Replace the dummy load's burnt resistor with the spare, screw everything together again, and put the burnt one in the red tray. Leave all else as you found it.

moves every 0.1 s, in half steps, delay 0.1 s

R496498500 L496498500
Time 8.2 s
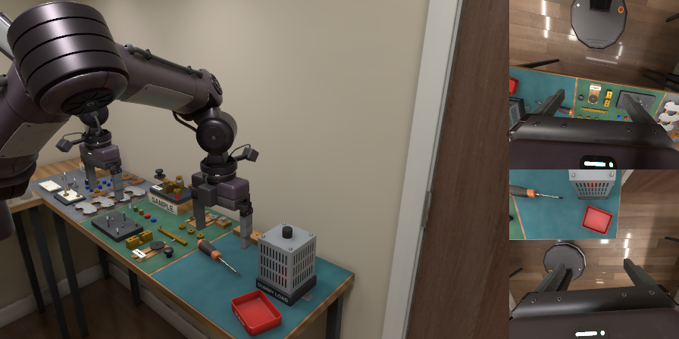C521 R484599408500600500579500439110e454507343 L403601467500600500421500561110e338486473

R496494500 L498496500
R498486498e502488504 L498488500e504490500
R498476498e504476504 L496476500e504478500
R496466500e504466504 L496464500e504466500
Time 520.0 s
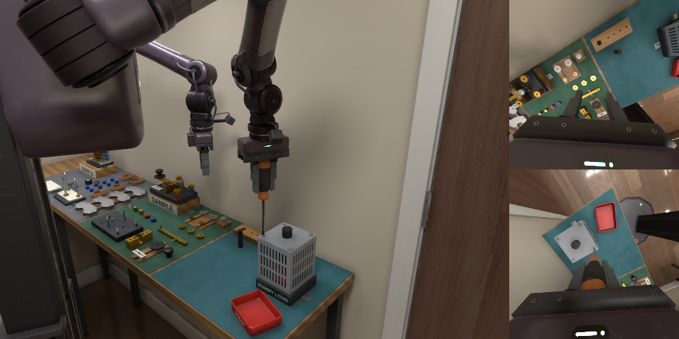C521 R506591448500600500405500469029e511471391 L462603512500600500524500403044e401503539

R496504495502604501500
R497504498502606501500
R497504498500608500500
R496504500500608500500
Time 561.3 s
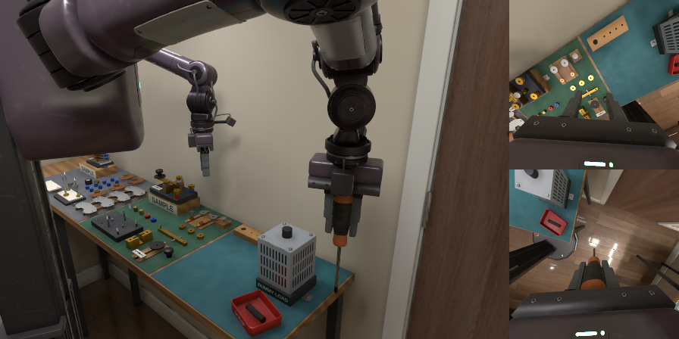C521 R538582383500600500594500465029e512486319 L463604510500600494520494402045e400506539

L520508461478514495500e509512500
L520506456474516493500e508520498
L521506454474516490500e505520498
L524504452473516487500e510520499
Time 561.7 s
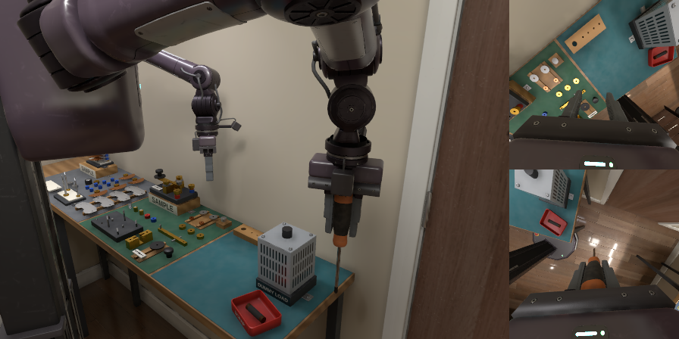C521 R538582383500600500594500465029e512486319 L468606501503597476508476403045e401509539

L525500455473516487500e510522499
L526498457474516485500e504524497
L524496461475514484500e502524497
L521496466476510485500e502522497
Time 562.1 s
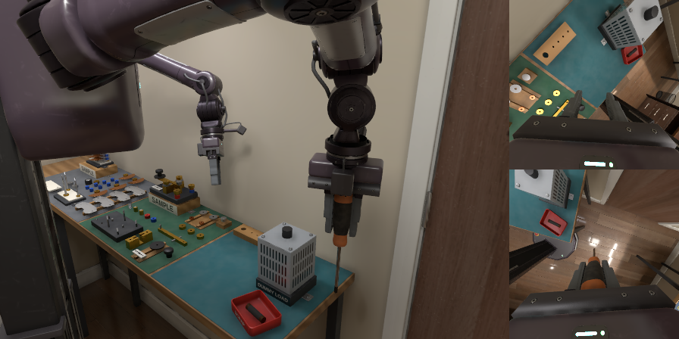C521 R538582383500600500594500465029e512486319 L474607491509589456493457410045e402514538

L517494473478508486500e504518497
L513494480484508487500e499516497
L510494485488506489500e499514497
L506496490492502493500e501510498
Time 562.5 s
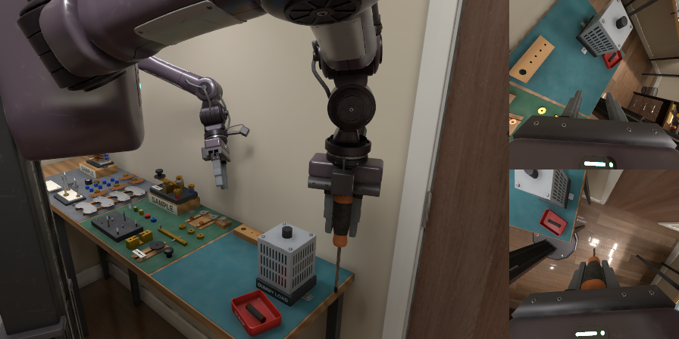C521 R538582383500600500594500465029e512486319 L478606486514581443482446418045e401517537

hold
L499498497498500499500
hold
hold
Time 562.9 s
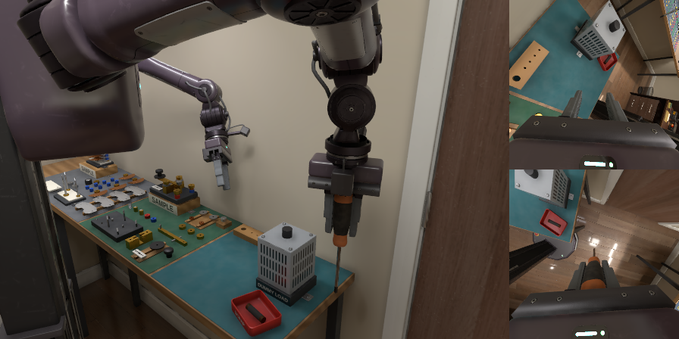C521 R538582383500600500594500465029e512486319 L479605485515579440480443420045e401517537

hold
hold
L497498496
L497496496
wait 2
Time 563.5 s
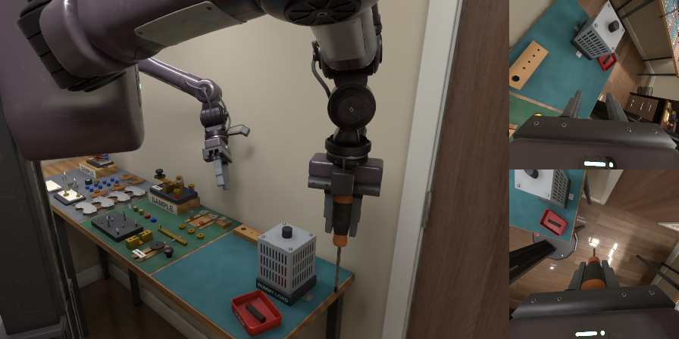C521 R538582383500600500594500465029e512486319 L479605485515579440480443420045e401517537

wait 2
L500498496499500497500
L504498493496502495500
L505496491492504493500
L510494490491504491500e500518496
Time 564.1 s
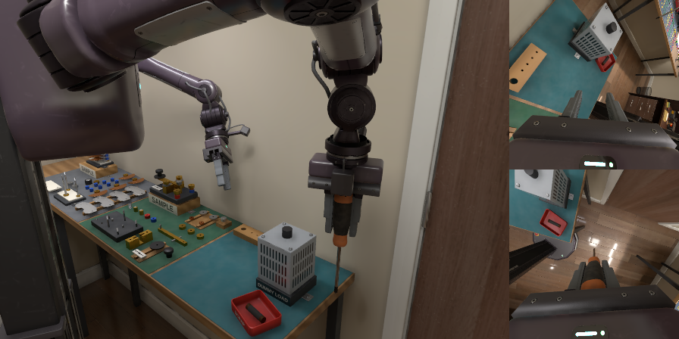C521 R538582383500600500594500465029e512486319 L480605484517576438477441422045e401517537

L514492487489502487500e498522495
L513492484484502484500e496518495
L517488486482504479500e494520494
L519484490481504476500e490520492
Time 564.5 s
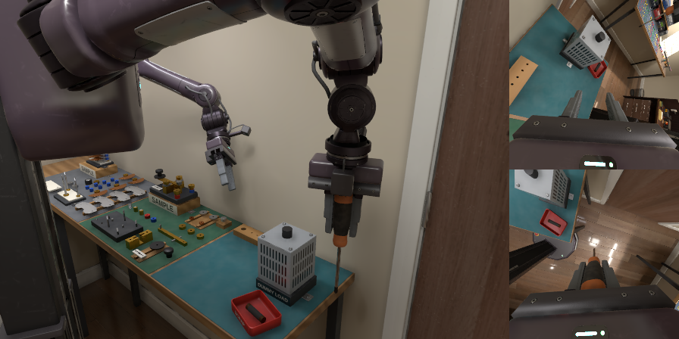C521 R538582383500600500594500465029e512486319 L484603481524566429468437430045e400521536

L519484495481502473500e487520490
L519482499482502470500e485524490
L516480504483500468500e482526488
L513480514483498465500e478524486
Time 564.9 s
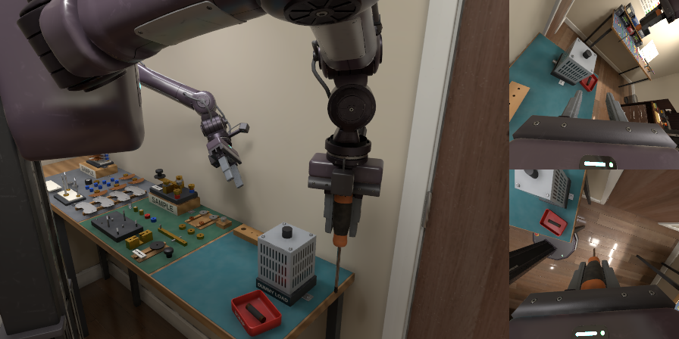C521 R538582383500600500594500465029e512486319 L488599482536549421452437439045e396525534

L508480523485494462500e476518486
L506480531488492459500e472518484
L498480540492492461500e471520482
L490480547495490460500e469516483
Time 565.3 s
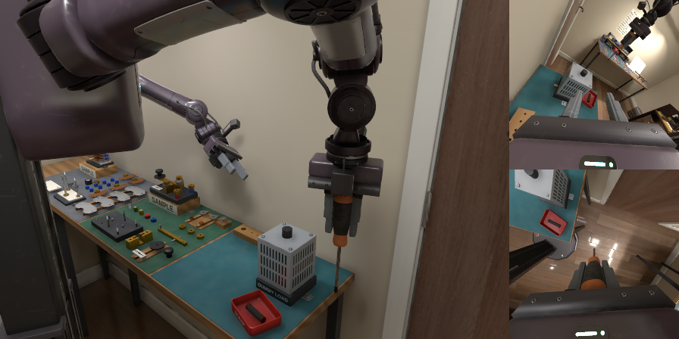C521 R538582383500600500594500465029e512486319 L490595489552528419438448442045e389528531

L483482552499488461500e468510484
L477484554503488463500e469506483
L470484554505488466500e470504484
L464486556507488467500
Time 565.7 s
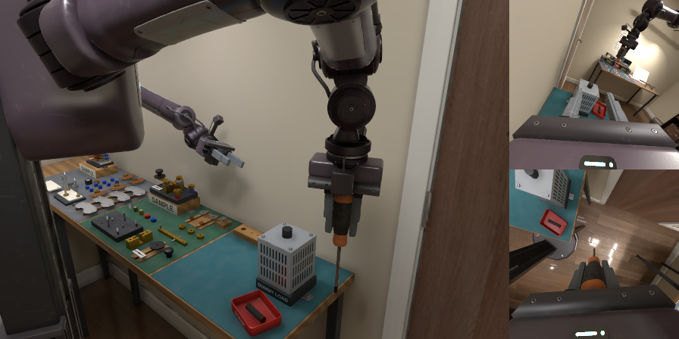C521 R538582383500600500594500465029e512486319 L485591502565513425431468435045e382529527

L464486553508488470500
L463486550510488474500
L462488543511490476500
L464488537511492481500
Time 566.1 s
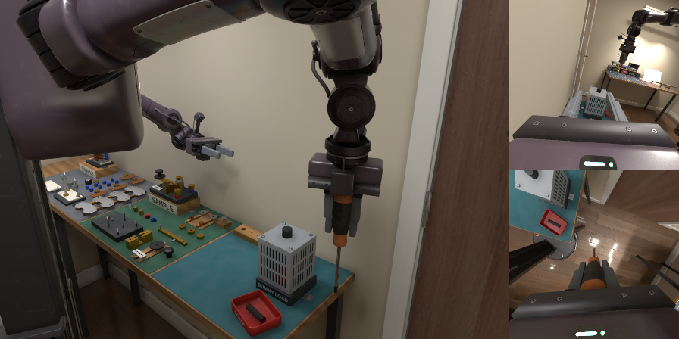C521 R538582383500600500594500465029e512486319 L477589514573504431432488428045e375527524

L469488531509494484500
L476490523508496486500
L482492515505496491500
L489496508503498495500
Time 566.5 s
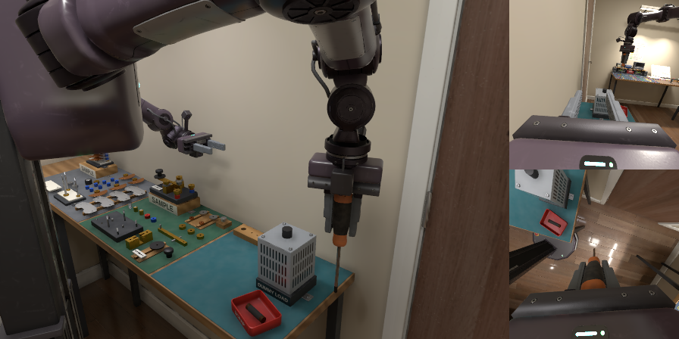C521 R538582383500600500594500465029e512486319 L472587520576500434434499424045e372526523

hold
hold
L497498496
hold
R497498496500486500500
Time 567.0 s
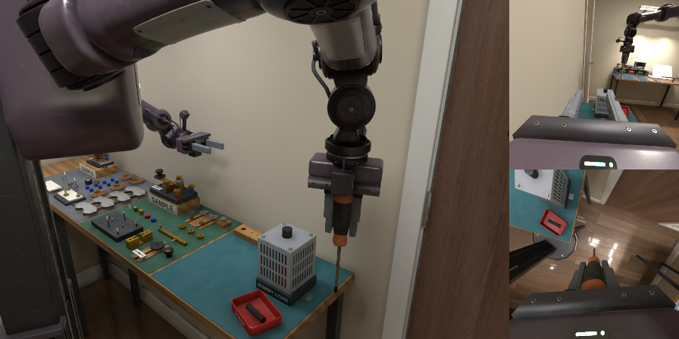C521 R538582383500600500594500465029e512486319 L471587520576500434434500424045e372526523

R497498498500456500500
R495498504500434500500
R491496516501428498500e506484517
R484496532501428498500e512480532
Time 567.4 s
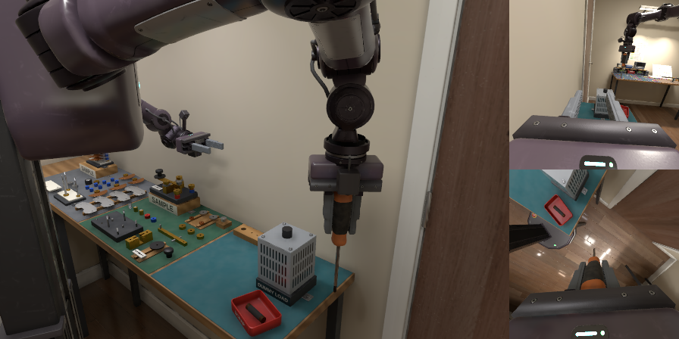C521 R537582385500600500600500508029e513484321 L471587520576500434434500424045e372526523

R477498554500428500500e522482551
R470498575500428500500 L504498489
R466498591500430500500 L514496467
R460498601500430500500 L525496443
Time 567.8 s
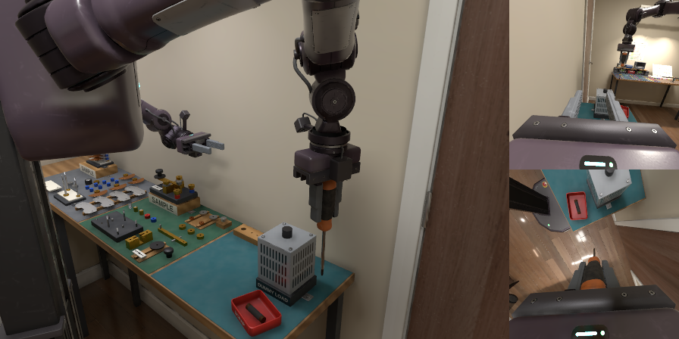C521 R531582401500600500580500560029e519481335 L473587517576500434434500424045e372526522

R459498607502428501500e520486607 L536496424e493520484
R458498609503428499500e512484614 L540494412503498499500e494526483
R458498609501430498500 L541494406e497526485
R459498603500430500500 L542494407e504528489
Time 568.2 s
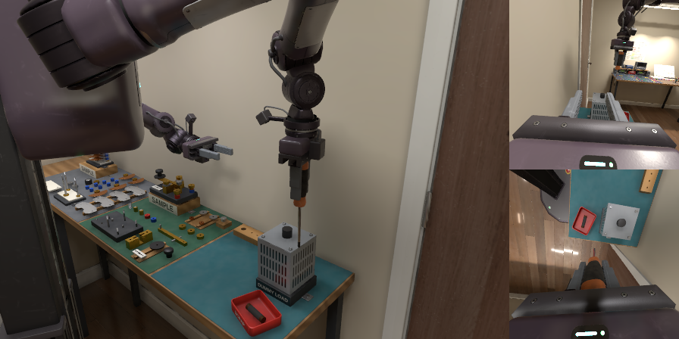C521 R522582426500600500536500593029e521478360 L482586499576500435435501424045e370531519

R464498594502428501500 L542494407e510532490
R471498582503428499500 L542494407e514536487
R477498563501428498500 L542496407e518540487
R482496540500428500500 L543496405503500499500e522544485
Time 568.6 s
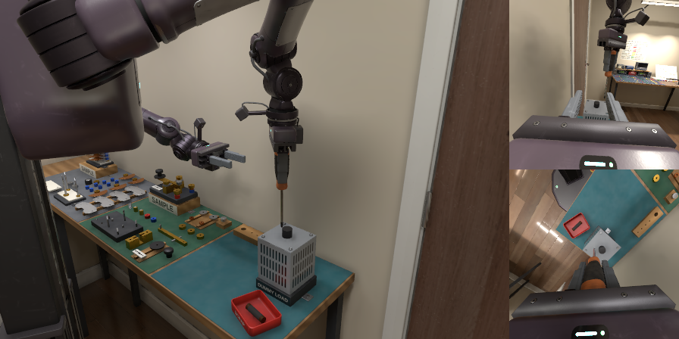C521 R515582445500600500481500598029e518476379 L492585479576500435435501424045e373539516

R492496518502430501500 L543496405e524548481
R498498503503430499500 L542496411e528550479
R499498497500428500500 L541496427e530548478
R499498497500442500500 L538498443
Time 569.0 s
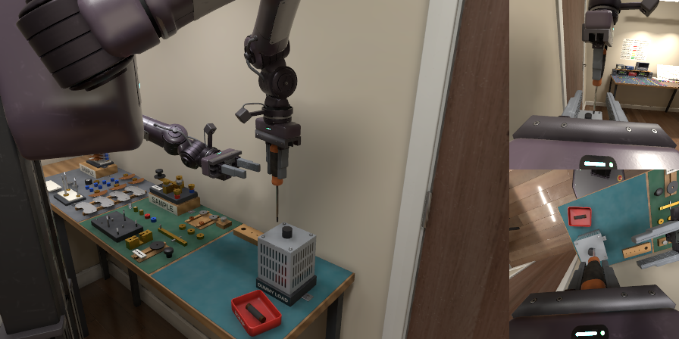C521 R514582448500600500432500573029e514472384 L502585460576500435435502424045e378550511

R499498497500472500500 L531500460
L522500473
hold
L500500496
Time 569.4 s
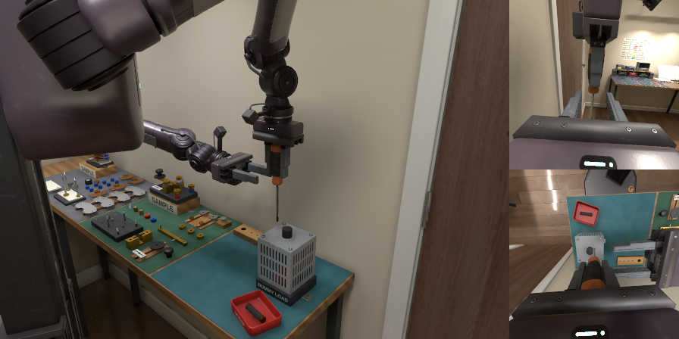C521 R514582448500600500423500564029e514471384 L507585454576500435435502424045e383555509

hold
hold
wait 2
R500500496
hold
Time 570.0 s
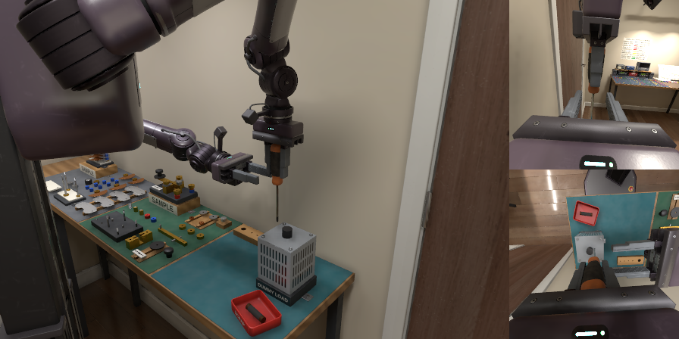C521 R514582448500600500423500564029e514471384 L507585454576500435435502424045e383555509

hold
hold
L510498487
L522498478502500501500
L528498474
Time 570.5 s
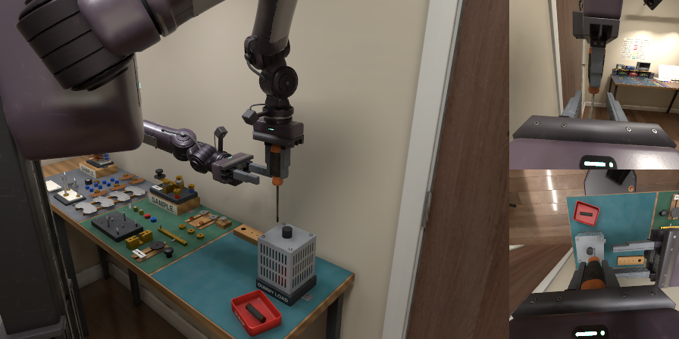C521 R514582448500600500423500564029e514471384 L509585453576500435435502424045e385557508

L528500474
L523500474
L519500478501500503500
L509498489
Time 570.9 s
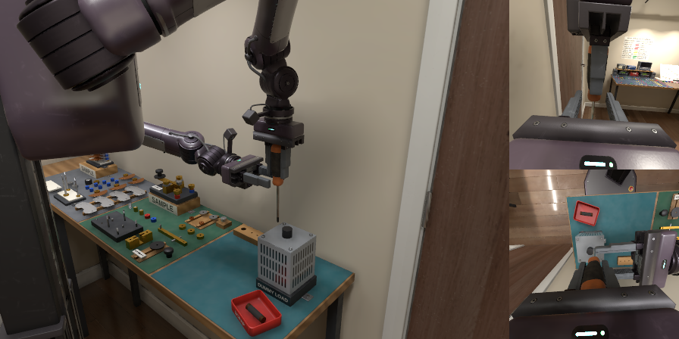C521 R515582448500600500423500564029e514471384 L515585448576501435435502424045e390561506

hold
L497498496
L499498497500500500460
L499498497500500500460
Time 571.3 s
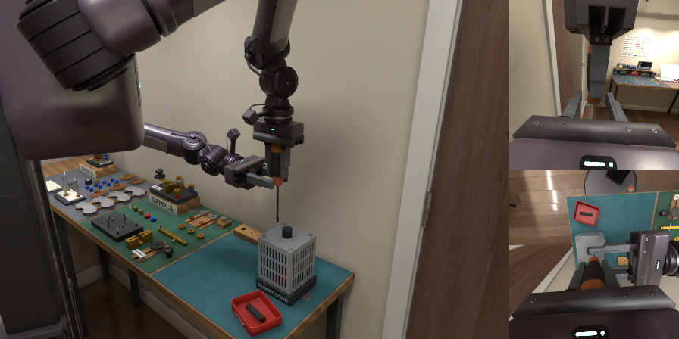C521 R514582448500600500423500564029e514471384 L516585447576502435435501424045e390561506

L499498497500498500460
hold
L497498496501500498500
L497500496501500498468
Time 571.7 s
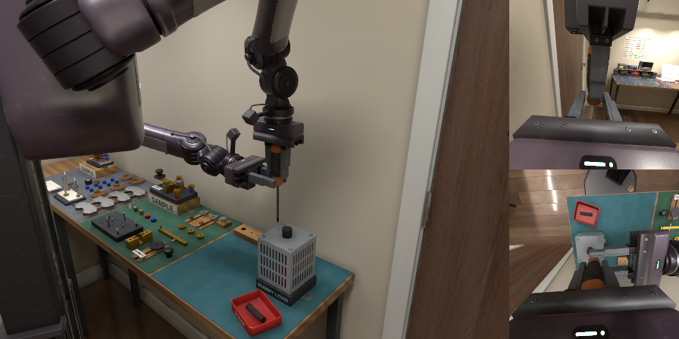C521 R514582448500600500423500564029e514471384 L516585447577502436436501423027e390561505

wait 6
R497496496500500500517
hold
hold
hold
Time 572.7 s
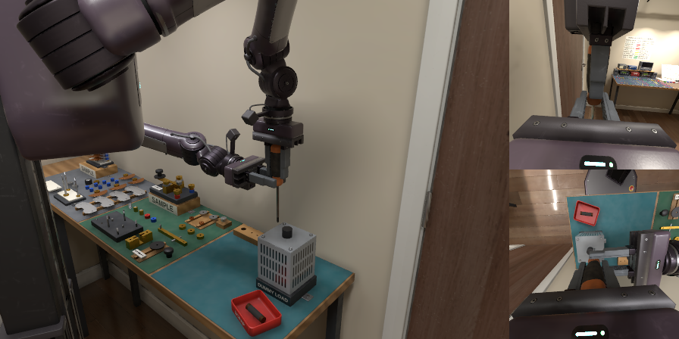C521 R514582448500600500423500564031e514471384 L516585447577501436436501423026e390561505

R499498497
hold
R497486496
R497460496
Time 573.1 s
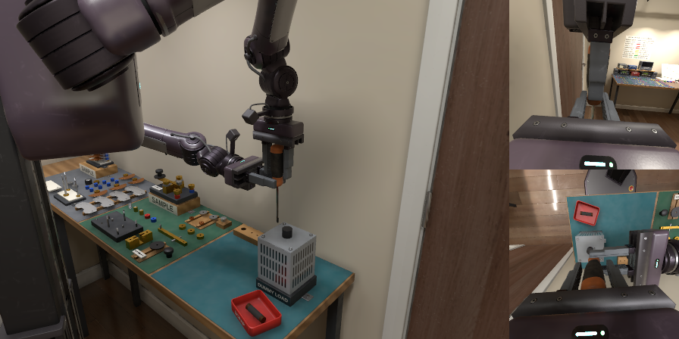C521 R514581448500600500423500564046e513470384 L516585447577502436436502423026e390561505

R497434496
R497418496
R498418492
R501428487
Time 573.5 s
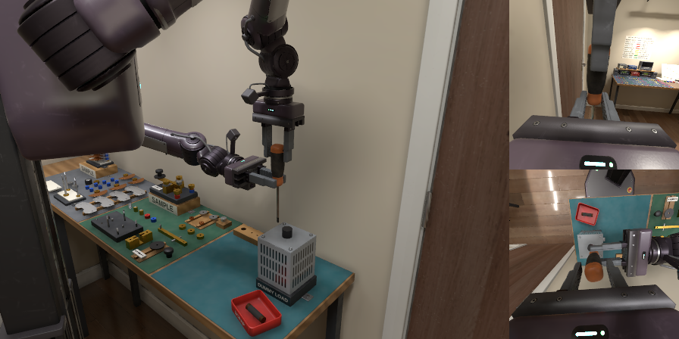C521 R514566448500600500423500564046e510461379 L516585447577502436436502423026e390561505

R505448471 L496500503498496508500
R509474446e498478451 L491504509494486519500
R513494427e503486437 L482510515487476532500
R514502414e505494429 L478514520482466540500
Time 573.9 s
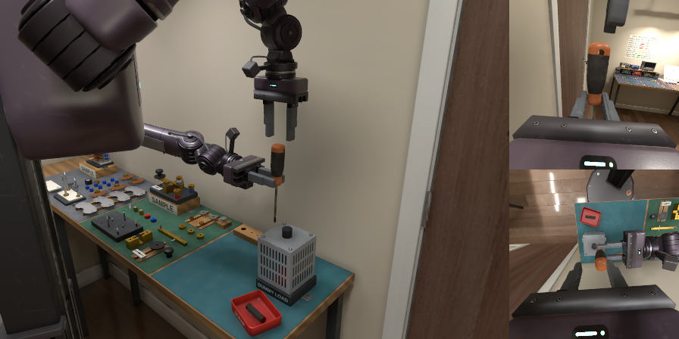C521 R516557440500600500423500564046e509456367 L515586449581508441442492419026e384560503

R514504409e504498427 L473520524477460545500
R515504410e500500427 L470526529475458545500
R516504413e496502425 L469530531475456545500
R518504414e492502424 L469532531474456543500
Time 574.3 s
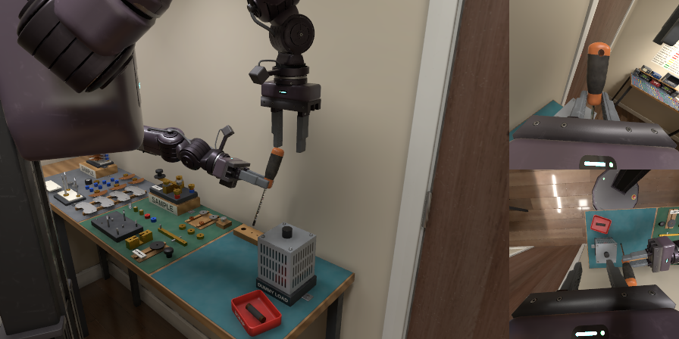C521 R520558420500600500423500564046e509456350 L509591455589529464476462411026e373558495

R518504414e495516419 L467532530473454540500e466500442
R515504415e503540412 L467534527472454537500e473504437
R511504422e502544419 L465536526472452537500
R511504440 L465538526472450537500
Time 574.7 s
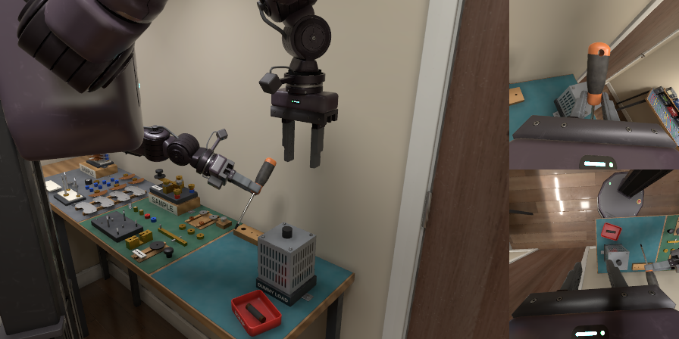C521 R524559402500600501423500564046e508463331 L501599462585551487522443421026e366558482

R504502463 L463540525472450535500
R501498487 L461542529473450533500
L460546531473450533500
L462546527474448534500
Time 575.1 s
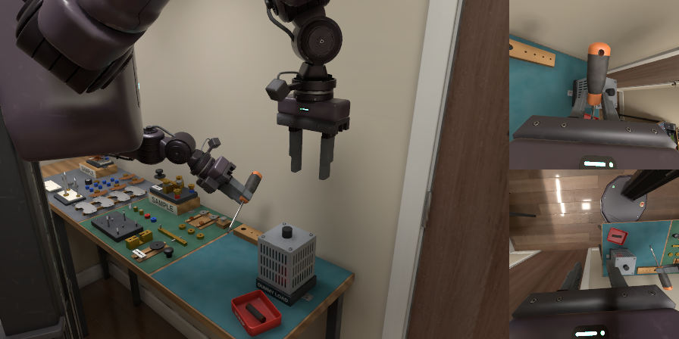C521 R525560394500600500423500564046e507464327 L493609468570572504564440452026e365560469

L463548525475446532500
L462550523475446532500e535524453
L461554522477446533500e543528469
L461558522480446532500
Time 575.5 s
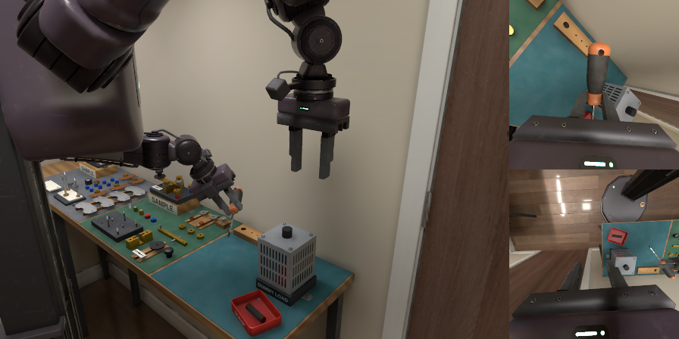C521 R525560395500600500423500564046e507464327 L485620473545588512589455495026e372565458

L461564522480446532500
L462568520480444532500
L465572517483446531500
L468580517485450531500
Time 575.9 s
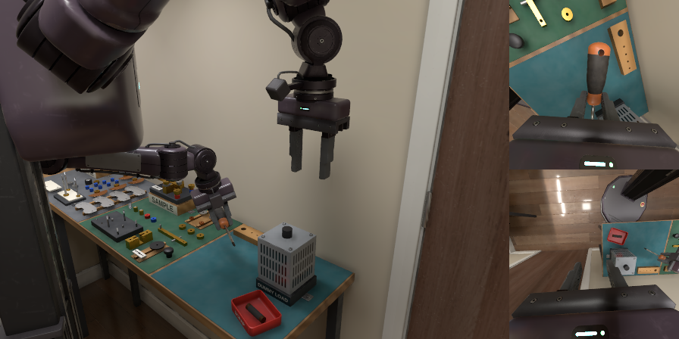C521 R525560395500600500423500564046e507464327 L477635478517598511590481540026e384571458

L473580512488458525500
L479570509493472517500
L485558506497486510500
L491548504498494503500e530502471
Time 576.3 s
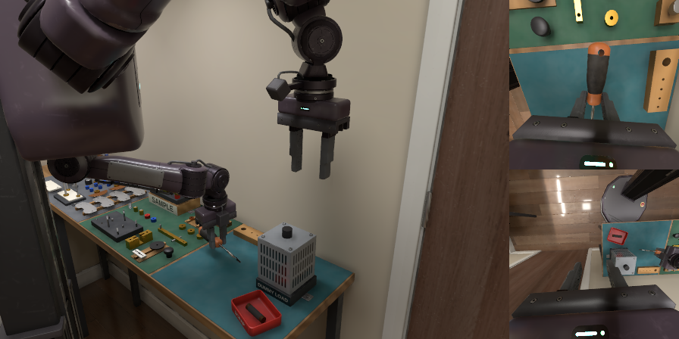C521 R525560395500600500423500564046e507464327 L472652480497600505577499564026e394574453

L495538504e526500473
R497500501 L497528501
L499516502
L497506501
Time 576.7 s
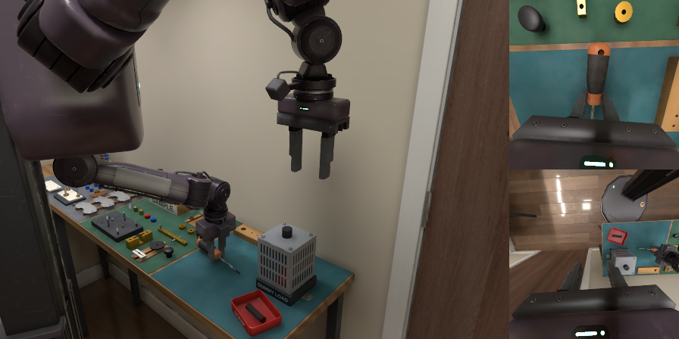C521 R525560395500600500423500564046e507464327 L471660480496600504576500565026e397573448

hold
hold
hold
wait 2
R496498503 L499498502
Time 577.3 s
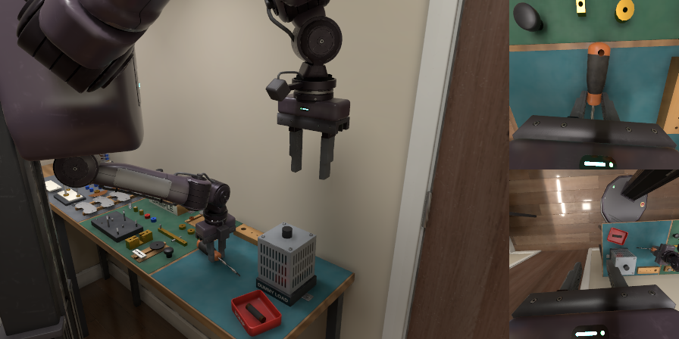C521 R525560395500600500423500564046e507464327 L471661480496600504576500565026e397573448

R495498504
L499500502
L499500502
hold
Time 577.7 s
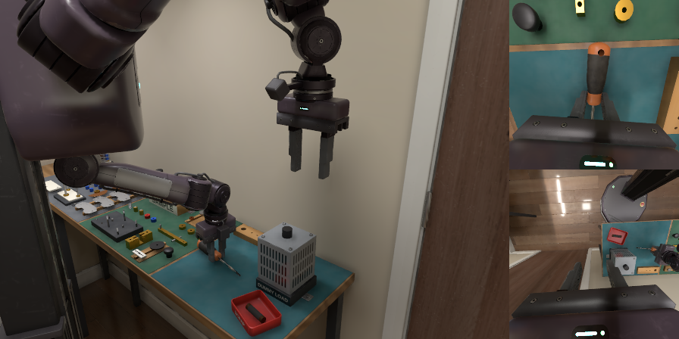C521 R525560395500600500423500564046e508464327 L472661481496600504576500565026e397573448

L498498499500500500514
hold
hold
hold
hold
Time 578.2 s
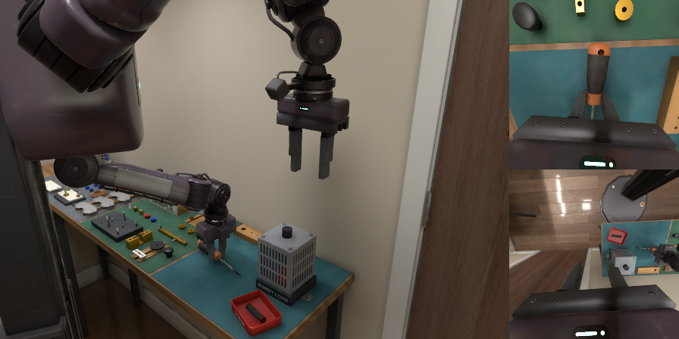C521 R525560395500600500423500564046e508464327 L472661481496600504576500565039e397573448

hold
L497496501
L497480501
L497460501
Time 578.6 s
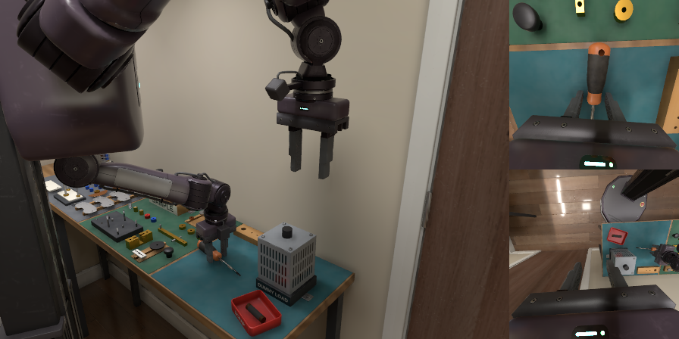C521 R525560395500600500423500564046e508464327 L471660481496600504576500565040e396573449

L497446501
L497434501
L500420500498500499500
L500410500497500498500
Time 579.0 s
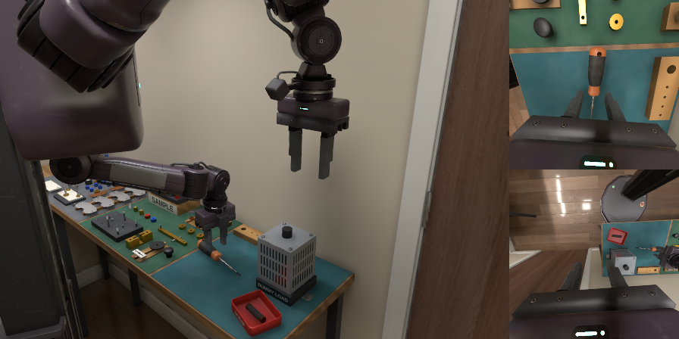C521 R525560395500600500423500564046e508464327 L472646481497600504576500565040e391573459

L498406499497500498500
L498406499497500498500e490494584
L500410500497500498500e500492578
L498418499497500498500e504490564
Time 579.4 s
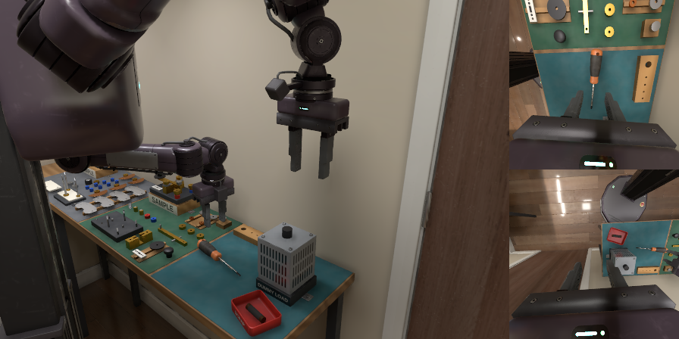C521 R525560395500600500423500564046e507464327 L472626480499600502576500565040e387571477

L498436499
L500456500498500499500
L500478500
hold
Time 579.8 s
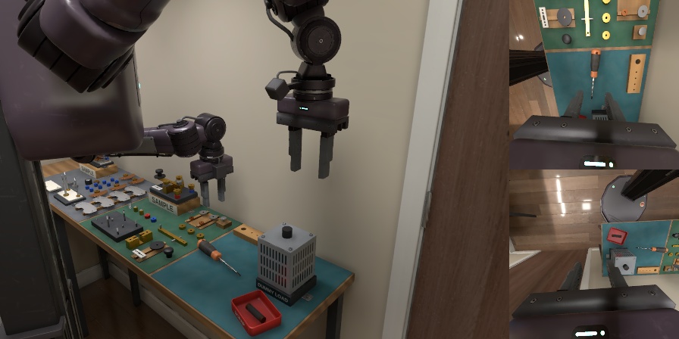C521 R525560395500600500423500564046e507464327 L472613480500600500576500565040e387570484

hold
hold
hold
hold
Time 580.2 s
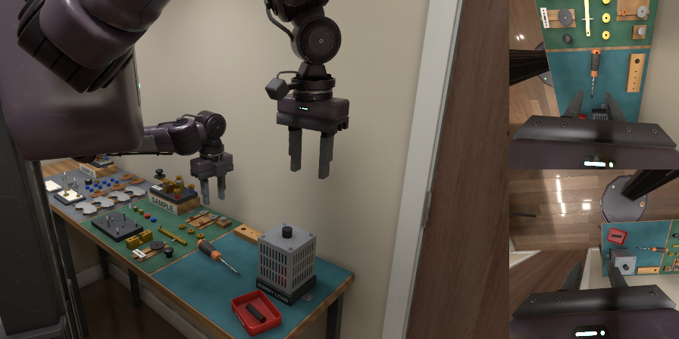C521 R525560395500600500423500564046e507464327 L472613480500600500576500565040e387570484

hold
hold
hold
hold
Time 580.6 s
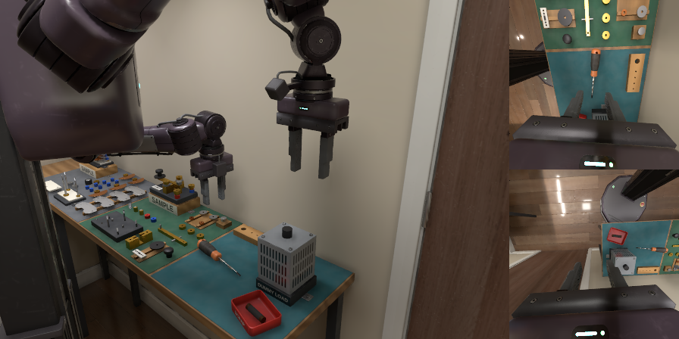C521 R525560395500600500423500564046e507464327 L472613480500600500576500565040e387570484

done
